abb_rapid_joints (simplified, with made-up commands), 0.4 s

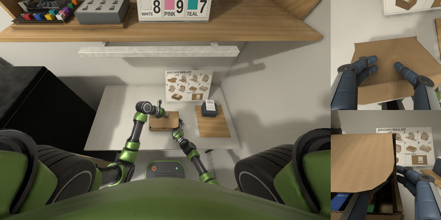R joints -17 -22 84 130 -33 -48, 469 -89 105, 100 4 -5, 4 -100 7, 3, tips 0 7 140, 12 27 146, -12 27 146. L joints -16 -2 112 40 -87 92, 490 29 180, 35 -11 -93, -22 -97 3, 36, tips 0 27 145, 12 -27 146, -12 -25 146. Torso joints 735. Base. Head 0 60. Camera 98 0 924, 50 0 -87, 0 -100 0
T_ROB_R: MoveAbsJ [-17.3,-22.4,84.3,129.5,-33.0,-48.1], v10, fine, tool0;
T_ROB_R: g_MoveTo 3.0;
T_ROB_R: Set_thumb [0.0,6.9,140.2];
T_ROB_R: Set_index [11.5,27.2,146.0];
T_ROB_R: Set_middle [-11.5,26.9,145.9];
T_ROB_L: MoveAbsJ [-15.9,-1.9,112.3,40.5,-86.9,91.7], v10, fine, tool0;
T_ROB_L: g_MoveTo 36.3;
T_ROB_L: Set_thumb [0.0,27.4,145.5];
T_ROB_L: Set_index [11.5,-27.0,146.4];
T_ROB_L: Set_middle [-11.5,-25.0,146.0];
Set_torso [735.4];
Set_base [0.0,0.0,0.0];
Set_head [-0.1,59.9];

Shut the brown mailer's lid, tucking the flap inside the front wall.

T_ROB_R: MoveAbsJ [-12.9,-27.8,90.3,114.7,-38.3,-35.0], v150, fine, tool0;
T_ROB_R: g_MoveTo 47.2;
T_ROB_R: Set_thumb [0.0,-28.4,144.1];
T_ROB_R: Set_index [11.5,37.6,146.0];
T_ROB_R: Set_middle [-11.5,37.5,145.9];
T_ROB_L: MoveAbsJ [-15.8,-2.2,112.4,40.7,-86.7,91.6], v10, fine, tool0;
T_ROB_L: g_MoveTo 37.4;
T_ROB_L: Set_thumb [0.0,26.5,145.0];
T_ROB_L: Set_index [11.5,-27.3,146.6];
T_ROB_L: Set_middle [-11.5,-28.2,147.1];
Set_base [0.0,-0.1,0.0];
